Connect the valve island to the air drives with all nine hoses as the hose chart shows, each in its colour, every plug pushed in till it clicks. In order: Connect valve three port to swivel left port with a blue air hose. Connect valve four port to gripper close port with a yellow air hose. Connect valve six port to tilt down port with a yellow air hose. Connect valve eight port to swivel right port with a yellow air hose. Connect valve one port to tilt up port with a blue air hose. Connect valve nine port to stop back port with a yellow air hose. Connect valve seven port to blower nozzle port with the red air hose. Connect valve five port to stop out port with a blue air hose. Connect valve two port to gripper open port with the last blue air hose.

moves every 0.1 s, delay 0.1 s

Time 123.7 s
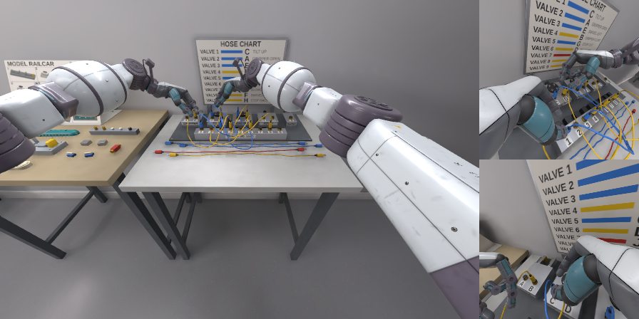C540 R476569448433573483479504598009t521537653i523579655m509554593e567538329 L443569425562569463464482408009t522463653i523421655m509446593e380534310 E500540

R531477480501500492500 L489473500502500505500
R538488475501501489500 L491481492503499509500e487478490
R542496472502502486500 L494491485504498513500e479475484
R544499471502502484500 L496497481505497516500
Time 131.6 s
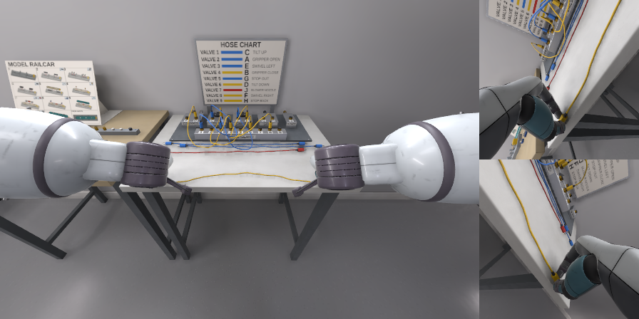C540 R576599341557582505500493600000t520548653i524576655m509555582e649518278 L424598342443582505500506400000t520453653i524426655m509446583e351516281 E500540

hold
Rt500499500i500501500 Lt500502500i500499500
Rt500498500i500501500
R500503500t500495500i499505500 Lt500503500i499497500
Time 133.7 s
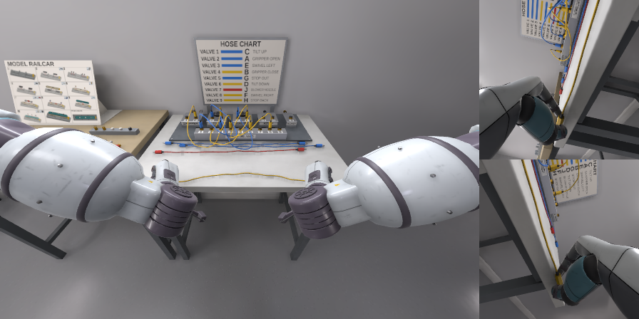C540 R575601339574563526500463593008t521538653i523580655m509554589e631515296 L426599339426563525500537407008t521462654i524421655m509446592e371510300 E500540

Rt500501500i500497500m500500501e497497501 L500500499500499500500t500497499i500502499
Rt501503499i501495499m499500500 Lt500501500i499500500
Rt501509497i502491497m500500497
Rt502517495i503483494 Lt500499500i500501500
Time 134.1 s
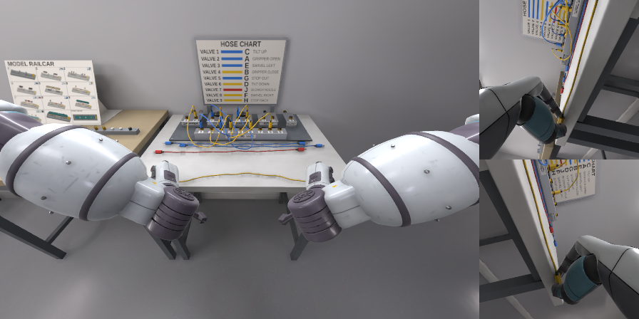C540 R575601338574562525500462593002t522542652i524574654m508554592e629511298 L426599339425562525500538407004t522459653i524424655m509445593e374508302 E500540

Rt502519494i503481493m500500496 Lt500496500i501504500
Rm500500496
Rt502513496i502487495m500500496 Lt500501500i500499500
Rt502506498i501494498m500500496 Lt501494498i501506498m500501498
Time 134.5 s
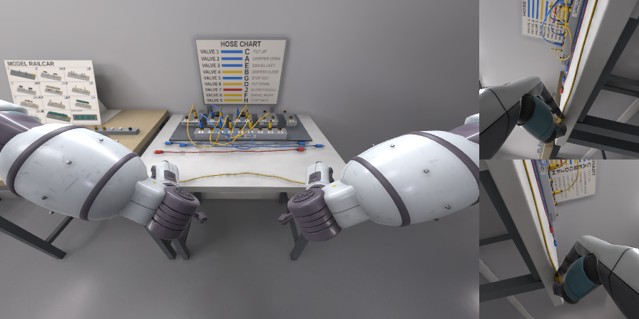C540 R575601338574562525500462593000t520544652i524572653m509554587e629511298 L426599339425562525500538407002t521457653i524425655m509445593e374508302 E500540

Rt503505499i501495499m500500496 Lt501485495i502515495m500501496
Rm500500496 Lt502478492i503522492
Rt503507498i501494498m500500496 Li503520492m500500496
Rt502509497i501491497 Lt504479493m500500496
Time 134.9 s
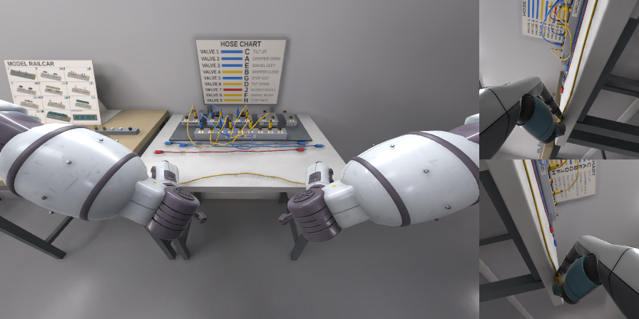C540 R575601338574562525500462593000t521543652i524573654m509554582e629511298 L426599339425562525500538407000t520455652i524428654m509446590e374508302 E500540

Rt502507498i501493498m500501498 Lt505479493m500500496
Rm500502498 Lt506479493m500500496
Lm500500496
hold
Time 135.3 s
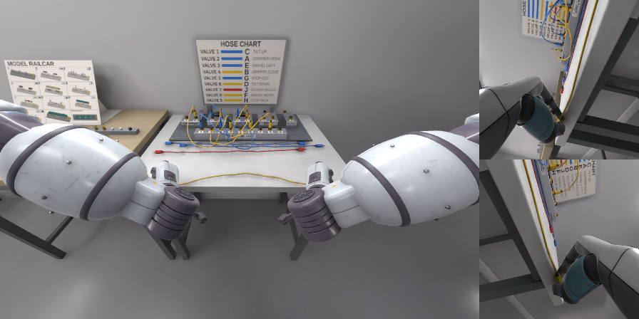C540 R575601338574562525500462593000t521544652i524572654m509556579e629511298 L426599339425562525500538407000t519455652i524428654m509446584e374508302 E500540

R500499501 L501499500m500500496
R499496501499500501500 L502495501498501498500
R497491502497499503500 L504489503496501496500e493487490
R495484503495498505500 L506482505495501494500t506479493m500498498e488486485
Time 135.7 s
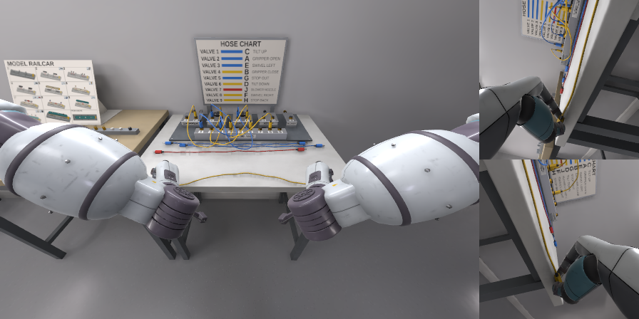C540 R575600338574563525500464593000t521543652i524572654m509556578e630510296 L427597339427564524500536407000t519455652i524428654m509446580e372505299 E500540

R495479506494498507500e522495477 L511477509494502492500e478496480
R494477511493497509500e529505471 L517475516494504490500e479501481
R494477516493496512500t502509498i501491498e532510468 L523476524495504488500e486495486
R495476521494495514500t503512497i502489497e530508467 L529477530496504486500e494491492
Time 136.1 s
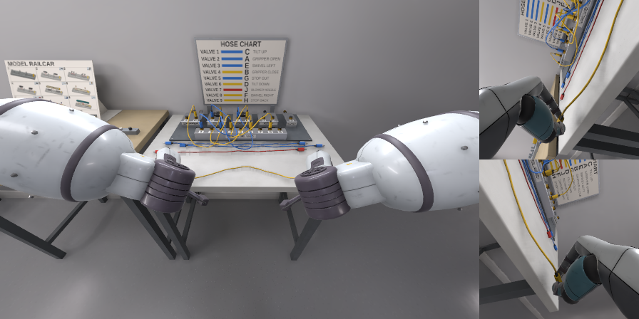C540 R572591342565573521500473596000t521543652i524572654m509556578e641510286 L433588345436574521501527404000t520455652i524428654m509444578e366503293 E500540

R497477524495494515500t503515495i502487495e525503468 L533479534496504485500e498493497
R496476526496494516500t503517494i502485494e521501471 L534479535496505484500t507479492i503519493e501495499
R495476527496494516500t504519493i503483493e520509475 L533479535497505484500e503497501
R495477527496494516500t504519493i503482493e517513478 L533479536497505484500e503499503
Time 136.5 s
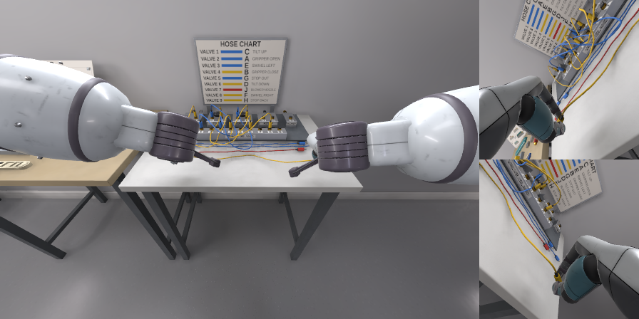C540 R569583351549585519498480598000t521544652i524572654m509556578e648511277 L446581357452586519500521402000t520455652i524428654m509444578e366501293 E500540

R496478527496494517500e513508482 L534480536497505484500e504500504
R496478527496494517500e510502485 L534480536497504484500e506500506
R496477527496494516500e507500489 L533480536497504484500e508502508
R496477527496495516500e505500492 L533481536497505483500e508505509
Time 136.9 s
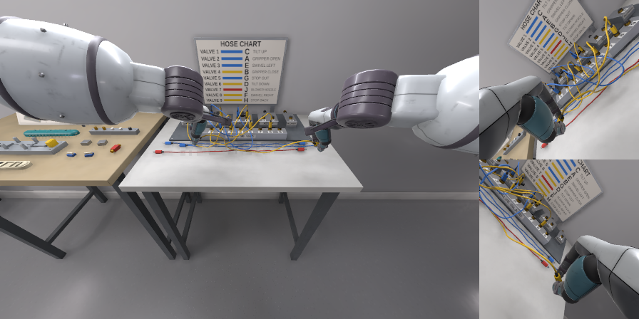C540 R566574363526595516494486599000t521545652i524572654m509556578e653513270 L461572372474595516499516401000t521455652i524428654m509444578e369500295 E500540

R496478527496495517500e503501495 L533481536497505483500e509506510
R496478528496494517500e501501498 L533481536497504484500e512508513
R496479528496494516500e499501502 L534482536498504484500e514508514
R496483528496495516500e497502505 L534485537498504484500e515509515
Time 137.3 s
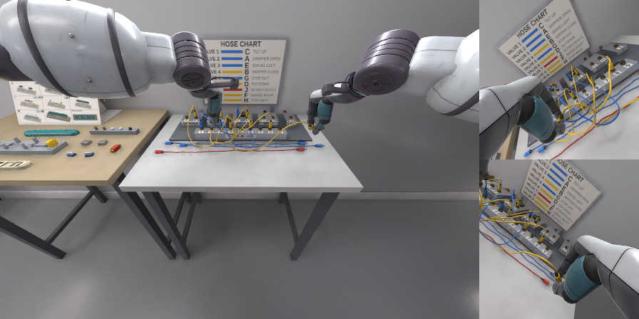C540 R563563375500600509488491599000t521545652i524572654m509556578e653513269 L479563390500599511495511401000t521455652i524428654m509444578e377502302 E500540

R495488529495495516500e496504509 L534489537497505484500e518513517
R495495530495494516500e494507512 L534495538496505484500e520517519
R494500530495494516500 L535500538496504484500t507480493e524520521
R494504530495495516500 L536503539496504485500e527524522
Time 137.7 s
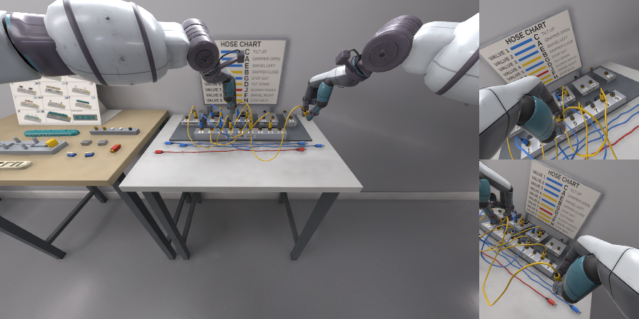C540 R560558386479598502482495598000t521545652i524572654m509556578e651514273 L492558403521598505491507401000t521455652i524428654m509444578e384506308 E500540

R493505530494495516500 L537504539497504485500e531526523
R493507530494494516500 L537505539497504484500e532528521
R493507531495494516500 L536506539496504484500e536530521
R493506531495495515500 L536506539496504485500
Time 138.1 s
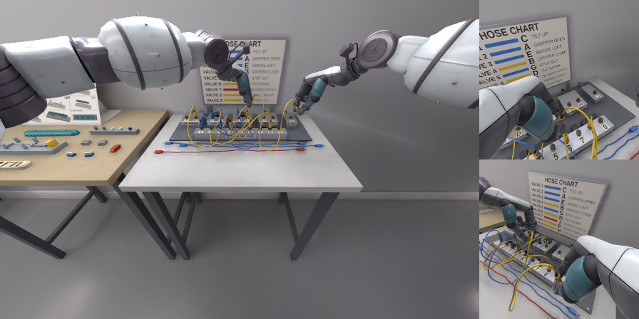C540 R556560400455589489473499596000t521545652i524572654m509556578e644522284 L511558422544590495484503401000t522455652i524428654m509444578e402519320 E500540

R492507529495495515500 L537507539496504485500
R493508528495495515500 L537507539496504485500
R494510526495495514500 L536508537497503486500
R494514522496496511500 L532512532498502488500
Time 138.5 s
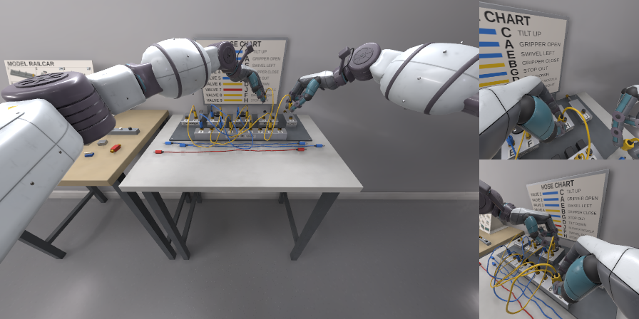C540 R552563412439576478466500594000t521545652i524572654m509556578e635533296 L527559438561577485477499403000t522455652i524428654m509444578e426534328 E500540

R495518516498498507500e484516515 L525518525498502490500
R497522509499499504500e491513507 L517524515499501494500
R499524504t505519493e496513502 L510528508
R499524502t505514495i502487495e498511501 L506528505
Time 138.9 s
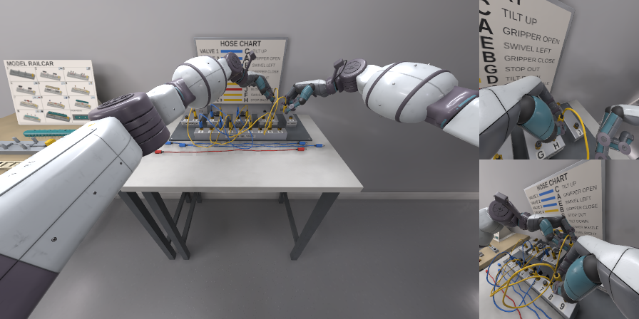C540 R551571418433569473462500593000t521545652i524572654m509556578e629539301 L537567447570569481474500404000t522455652i524428654m509444578e444542329 E500540

R498521502t505507498i501494498 L504526503
R499516502t504507498 L502519502
R499509501 L502511501
R500503500t502507498 L501505500
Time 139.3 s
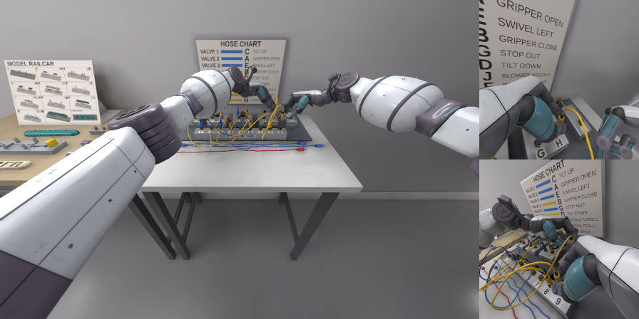C540 R550579418433569473462500593000t523544652i524573654m509556578e629543301 L539576448570569481474500403000t522455652i524428654m509444578e447546329 E500540

L501501500
hold
hold
hold
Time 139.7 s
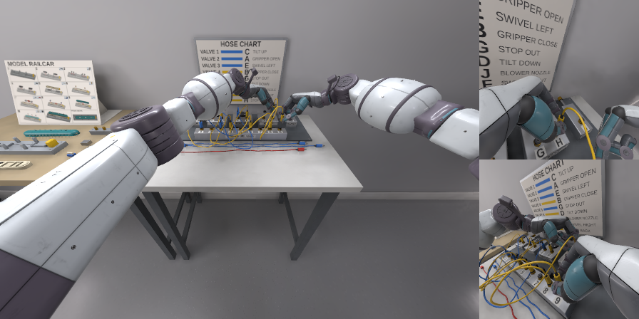C540 R550579418433569473462499593000t523544652i524573654m509556578e629543302 L539577448570569482474500403000t522455652i524428654m509444578e448546329 E500540

hold
hold
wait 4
R499505499502501504500 L500503500
R498509499503501507500 L501506499
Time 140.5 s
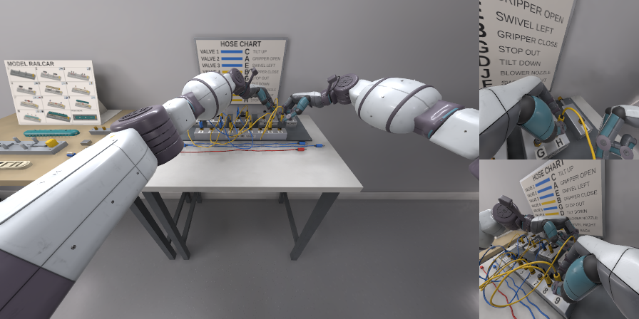C540 R550579418432569474463499593000t523544652i524573654m509556578e629543301 L539577448570569482474500403000t522455652i524428654m509444578e448546329 E500540

R499512499502500505500t501509498i501492498 L501508499
R499509500t501508498i501493498 L501507500501500500500
hold
R499501500500500501500i501492498
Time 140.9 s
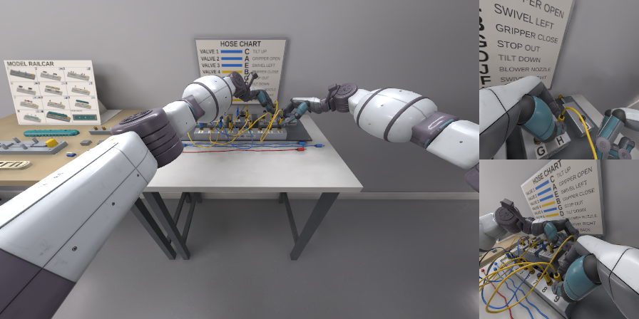C540 R549584418428565476463494593000t522544652i524573654m509556578e630548300 L539580448570570482474501403000t522455652i524428654m509444578e447548329 E500540

hold
hold
R500500500
hold
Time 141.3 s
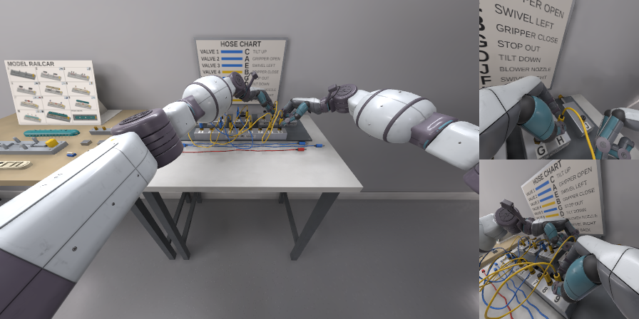C540 R549584418428565476463494593000t522544652i524573654m509556578e630549300 L539580448570569482474501403000t522455652i524428654m509444578e447548329 E500540

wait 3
L500501499
R499501500 L500502499
R499503500 L499503500
R500504500 L500504500
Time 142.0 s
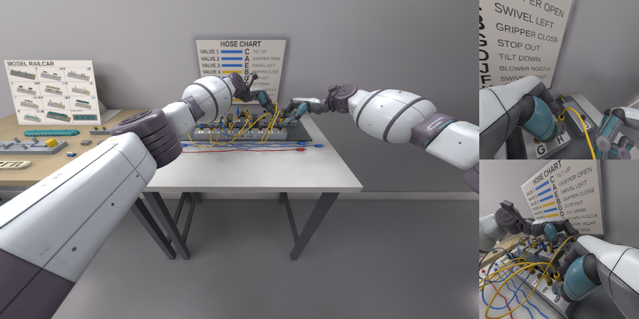C540 R549584418428565476463494593000t522544652i524573654m509556578e630549300 L539581448570569482474501403000t522455652i524428654m509444578e447549329 E500540

R501505500 L500505500
R500505500 L501505500
R500505501 L500505500
R500504501t501511497i502489497 L500505500
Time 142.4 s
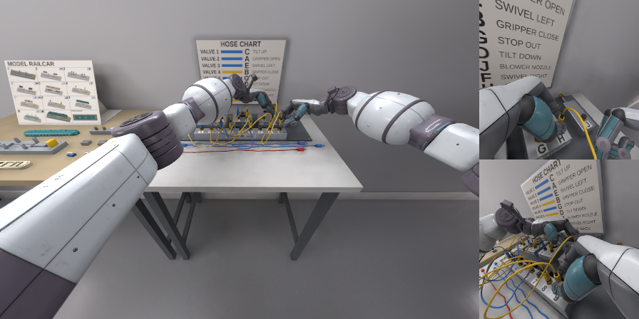C540 R549585418428565476463494593000t523544652i524573654m509556578e629550300 L539582448570569482474501403000t522455652i524428654m509444578e447549329 E500540

Rt501513496i502487496 L500504500
Rt501516495i502485495
Rt501518494i502483493
Rt502520493i504481492
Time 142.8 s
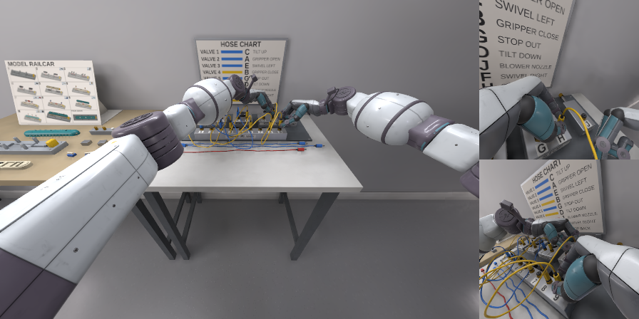C540 R549586419428565476463494593000t523544652i524572655m509556578e629550300 L539582448570569483475501403000t522455652i524428654m509444578e447550329 E500540

Rt502521493i504480492
hold
hold
hold
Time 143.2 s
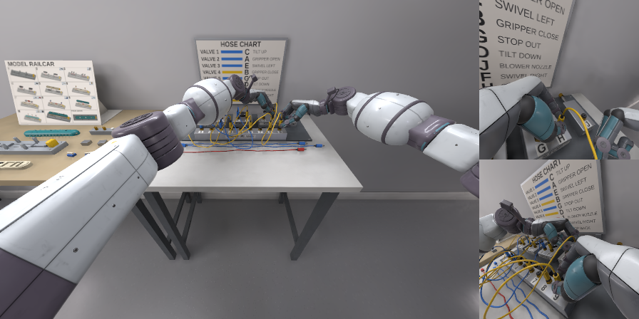C540 R549586418428565476463494593000t523544653i526571654m509556578e629550300 L539582448570569483475501403000t522455652i524428654m509444578e447550329 E500540

hold
hold
R499503501499500498500t502525490i502477490 L501504500499500502500t507476491i504523491
R499504501499500497500t503529488i504473488 L501505500499500503500t507472489i505527488
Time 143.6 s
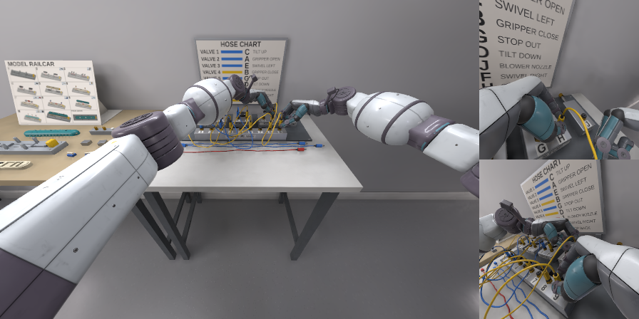C540 R549586418428565475463495593000t523544652i524571654m509556578e629550300 L539582448569570482475501403000t522455652i524428654m509444578e447549329 E500540

R499506502499500498500 L501507501t507472488i505528487
R500509502t503529488i505472488 L500510501t507472488
R500511502 L500512501499500501500
R500511503 L500512502
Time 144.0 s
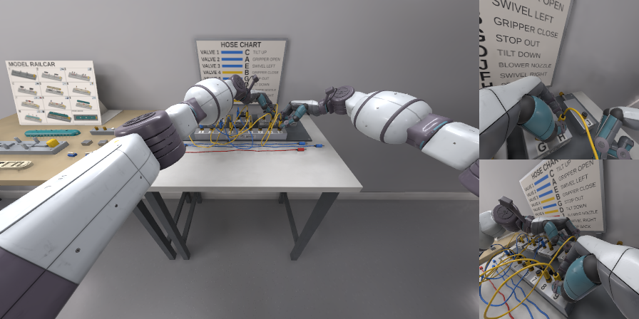C539 R549587419429566475463496593000t523545652i525571654m509556578e629550301 L539583448568571482475500403000t524454652i528428654m509444578e448549330 E500540

R500512503 L500513502i502529486e503500501
R499512503 L501515502
R499513503 L500516502
R499514503e499501501 L500518502t502472488i504529487
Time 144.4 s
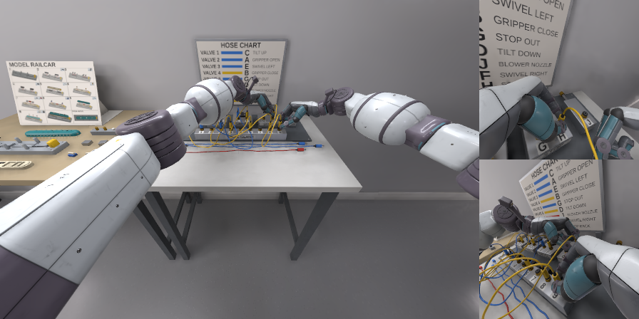C539 R549587419429566475463496593000t524545652i527571654m509556578e628551302 L539584449568571482475501403000t524454652i525428654m509444578e449549330 E500540

hold
hold
hold
hold
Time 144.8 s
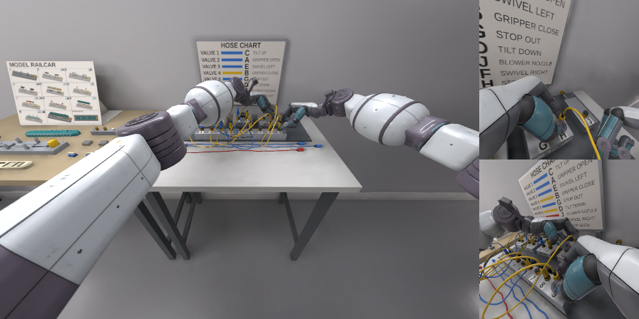C539 R549589419429566475463496593000t524545652i527571654m509556578e628551302 L539585449568571482475501403000t524454652i526428654m509444578e449550330 E500540

hold
hold
R499510503t500524490i501476489 Lt501477491i503524490
Rt500521492i501480491 L501514502t500480493i502520492
R500512503t501519493i503483493 L501515502t500483494i501518493
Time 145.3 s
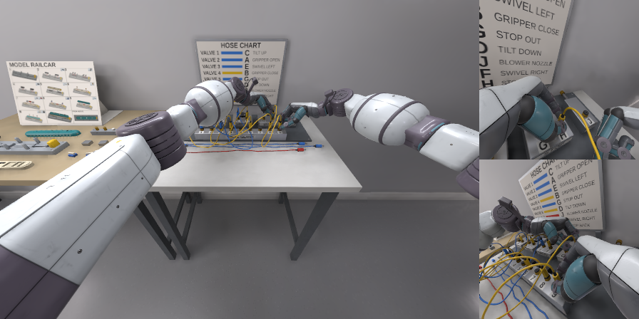C539 R549588419429566475463495593000t523544652i524571654m509556578e628551302 L539585449568571482475501403000t524454652i528428654m509444578e449550330 E500540

R500514503t501517495i503485495 L501515502t499484495i499516494
Rt500516495i502486495 Lt499486495i500515495
Rt499515495i501487495 Li501514495
Rt498514496 Lt499488496
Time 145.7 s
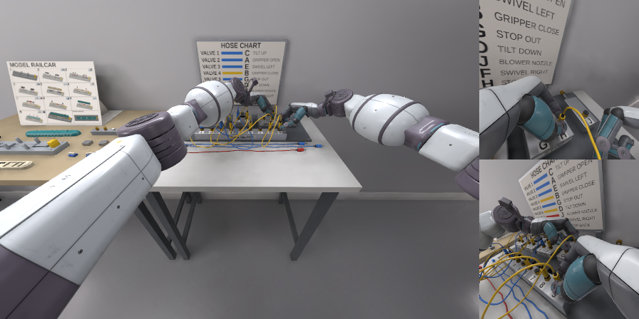C539 R549589420429566475463495593000t524544652i525571654m509556578e628551302 L539586449569571482475501403000t524454652i525427654m509444578e449550330 E500540

Rt499513496i502488496 Li502513495
Ri502488496 Li501513496
R500507503i502489496 L501509503t498489497
R499503503t499510497i501491497 L501504503t499492497i501510497
R499503503t499503499i500497499 L501503502t500497499i501503499
Rt501500500i500501500 Lt501499500i501499500
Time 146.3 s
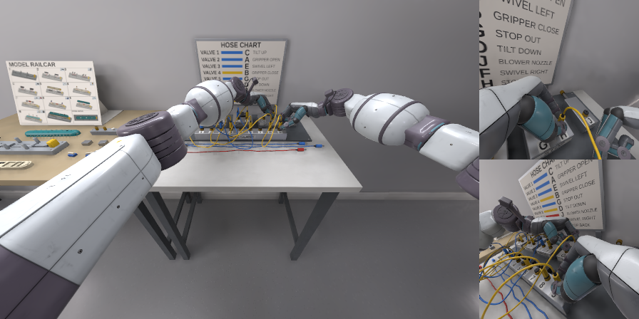C539 R549589419429566475463496593000t524543653i525571654m509556578e628550302 L539585449568571482474500403000t524455652i524427654m509444578e449549330 E500540

Rt500501500 Lt501499500
Rt500501500i500502500 Lt500500499i500499500
R500502501t500500499 Li500499500
Rt500499499i500503500 L500502501t500501500i500498500
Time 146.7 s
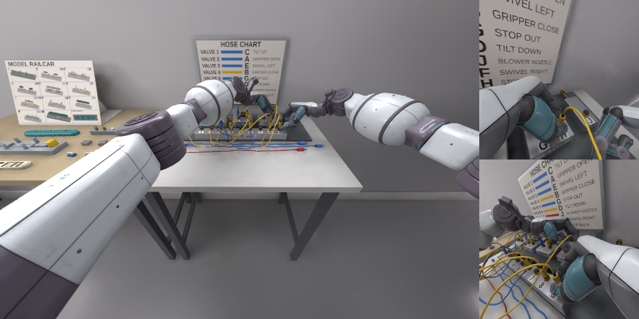C540 R549589419429566475463496593004t525540653i525573654m509556578e628550301 L539586448568571482474500403002t525457652i525426654m509444578e449549329 E500540

Rt499500499
L499501501i500499500
R503498501 L498497501
R506493503 L495492501t500499499i500501500
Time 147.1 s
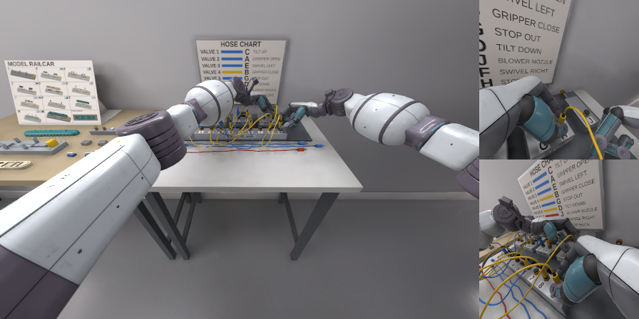C540 R549589419429566475463496593006t525539652i525575654m509556578e628550301 L539586448568571482474500403004t525459653i525424654m509444578e449549329 E500540

R511486505t499501500 L490484501501500500500t500498499
R515480505 L486476500
R518473506t499500500i499501500m500499503e500484502 L483466498501500500500t499501500i499499500m500501502
R518467506t499499501i499502501m500498508 L482460494t498503501i499498500m500501507
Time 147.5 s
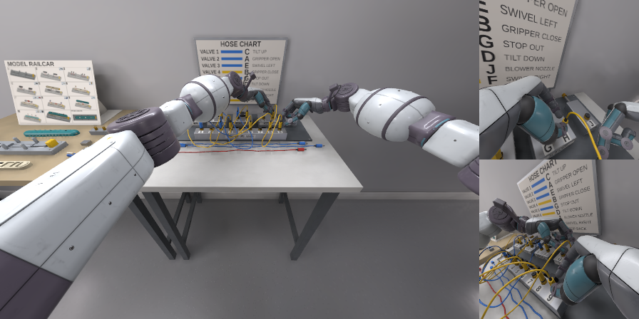C540 R555582421429566475463496593006t524540652i525575654m509556578e628546302 L534578449568571483475500403003t525458652i525425654m509444578e441545329 E500540

R518464505500500499500t498498501i499503501m500498509 L478462490501500502500t498504501i499497500e465479499
R516467503500500497500m500500506 L474467487501500504500t498504501e461477497
R511474498502501493500m500501505 L466478482501499508500m500502506e453476494
R507484492503503489500t499499500m500500503 L459490478501498512500
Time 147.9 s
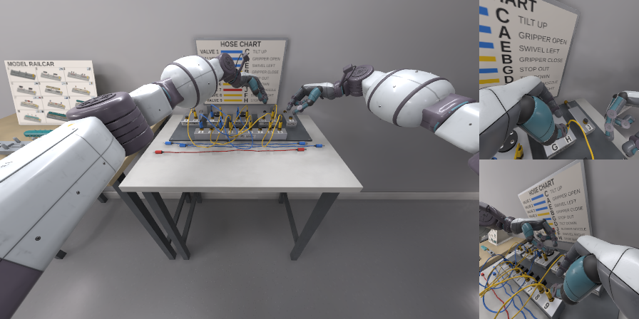C540 R561569423430567475463496593008t522538653i524578655m509554587e628540302 L526564445565574484475501403007t523461653i524422654m509445585e429538328 E500540

R503490487503504486500m500500503 L454496475501498514500t499501500m500501505
R500495484503504484500m500500503 L453499473502498515500
R499498484504504483500 L453502473502498516500m499499502e455475482
R500499484504504482500 L453502474501498516500m499499502e460471480
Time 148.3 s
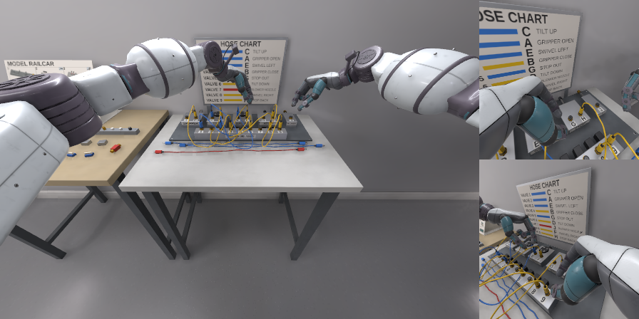C540 R564564418446582482468500595009t522537653i524578655m509554592e636528295 L503561433548587490480500402008t522463653i524422654m509447591e401525321 E500540

R500499484504504482500 L453502474501497517500e464475480
R499500484504504482500 L453502474502497517500
R498501484503504483500e504475490 L453503474501498517500e470480480
R499499484503504483500 L453501474501498517500e472479479
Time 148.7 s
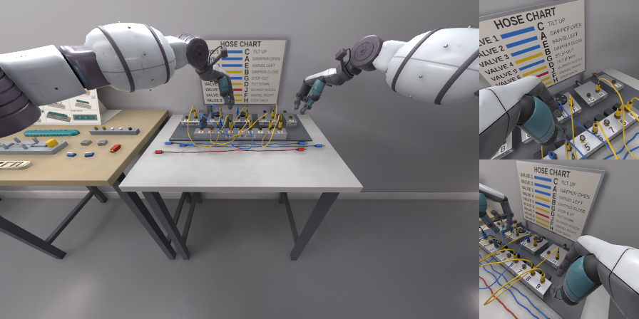C540 R564565411469595490475502597009t522537653i524578655m509555593e639517289 L482563422526596495485499401008t522463653i524422654m508446593e385516311 E500540

R499499484504504482500 L453502474502497517500e474481479
R498500484504504482500 L453503474502497517500e475485479
R499501484503504482500 L453503474501497517500e477486479
R499501485503504482500 L453503475501497517500e478487479
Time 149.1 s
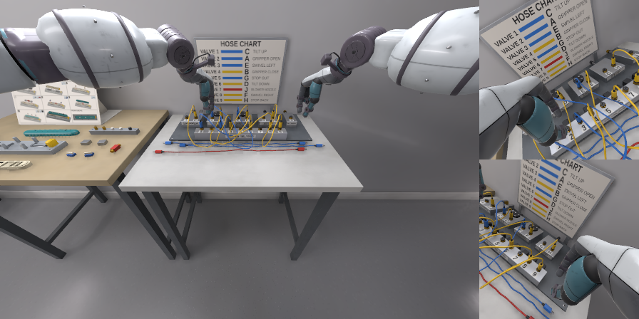C540 R565565404493600497481502598009t522537653i524578655m509555593e639508286 L460564410503600499490500401008t522463653i524422654m508446593e373509302 E500540

R498507484503504482500 L454507475501497517500e480490480
R498511485504504483500 L456511476501497517500e481494481
R498520487504505482500 L458520478501497517500e484500485
R498529488503505482500 L461527480502497517500e486501487
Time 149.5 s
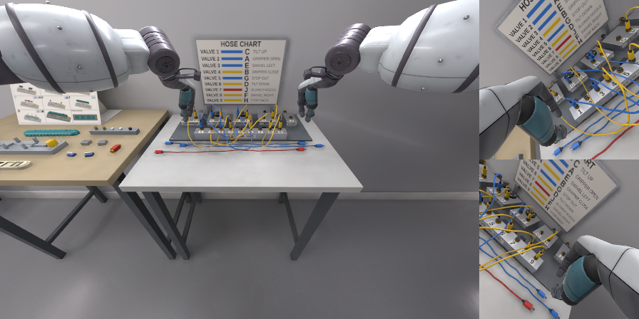C540 R566567399516599502487500599009t522537653i524578655m509555593e638503287 L442567401482598502494501400008t522463653i524422654m508446593e366506295 E500540

R498536489503504482500 L462533480502497517500
R498539489503504482500 L463535480501497517500
R498538489503504483500 L464535481501497517500
R498535490503504485500e479504520 L467532482502497516500e494506496
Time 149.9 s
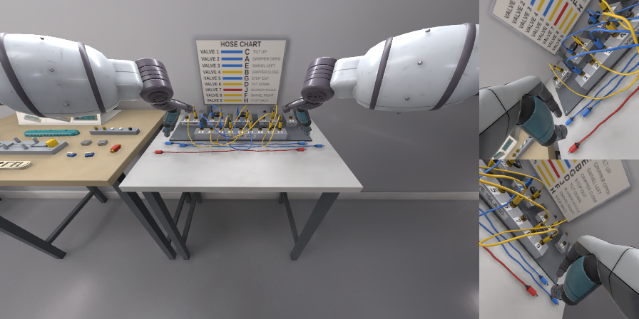C540 R566581394541591506494497600009t522537653i524578655m509555593e632503293 L424580392459591504498503400008t521463653i524422654m508446593e360509289 E500540

R499526492502503488500 L476525487501498512500
R499517494501502492500 L485515492500499508500
L493507496500499504500
R500503499
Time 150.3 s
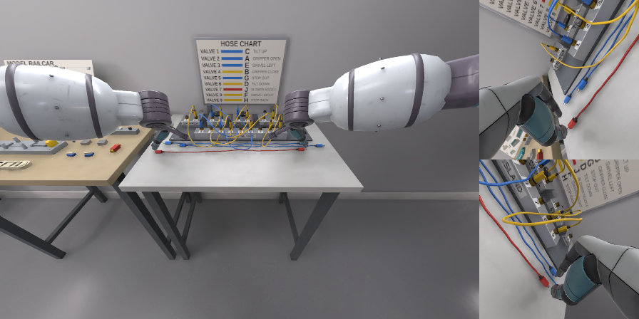C540 R567591390556582507497494600009t522537653i524578655m509555593e625504299 L413590385444583504500505400008t522463653i524422654m508446593e358512287 E500540

R500500500
L500500500
R500502500 L500502500
R501508500500501500500 L500508500500498500500
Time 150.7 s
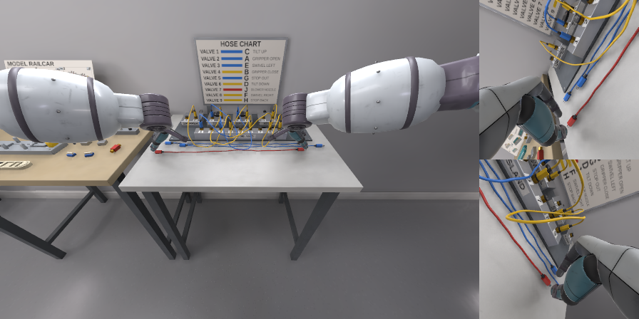C540 R566592390557582506497494600009t522537653i524578655m509555593e625505300 L412590385443582504501505400008t522463653i524422654m508446593e358512288 E500540

R502513500500502500500 L500513500500497500500
R501514497 L500514497
R500511492e501502500 L500511493500499500500
R500507489 L500507489
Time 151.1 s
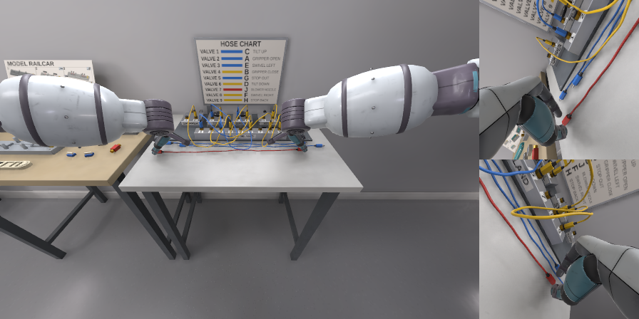C540 R567597388557582505499494600009t522537653i524578655m509555593e625507300 L412595384443582502504505400008t522463653i524422654m508446593e358515288 E500540

R500504489 L500505488
R500504492 L500505492
R500504497 L500504497
hold
